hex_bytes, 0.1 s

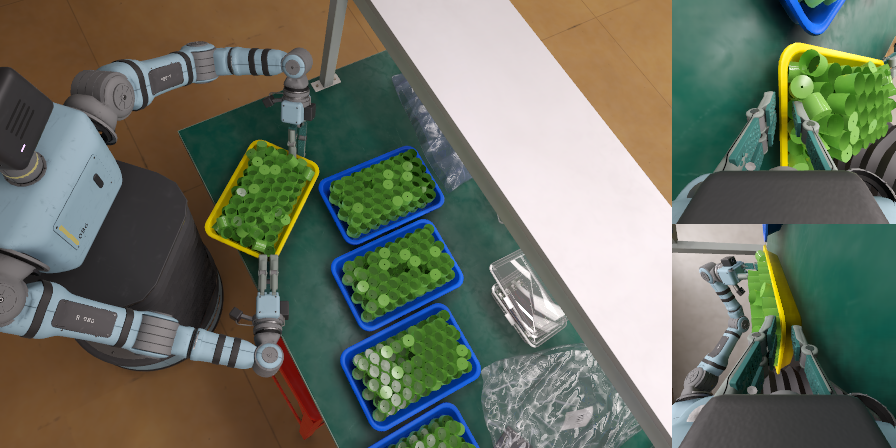R -27 1184 338, -4 21 98, 1 98 -21, 19. L 27 1178 642, 2 82 -57, -34 -53 -78, 21. Camera 1219, 11 93 35, 99 -11 0

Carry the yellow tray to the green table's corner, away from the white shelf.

800800800800800800D77800800800800800800D2C
